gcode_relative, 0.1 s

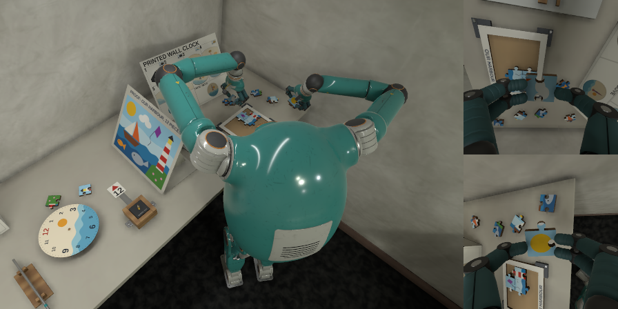R 501 -249 106, 49 0 -87, -69 -60 -39, 37, tips 0 -27 130, 12 27 130, -12 27 130. L 504 53 145, 13 -5 -99, 75 66 6, 37, tips 0 28 130, 12 -26 131, -12 -27 130. Base. Camera -486 329 1077, 58 -17 -80, -20 -98 7

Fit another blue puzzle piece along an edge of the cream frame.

T1 G91 G1 X0.0 Y0.0 Z0.0 A0.0 B0.0 C0.0 S22.5
T2 G91 G1 X-3.0 Y-6.0 Z-24.3 A0.8 B1.6 C-1.1 S22.7
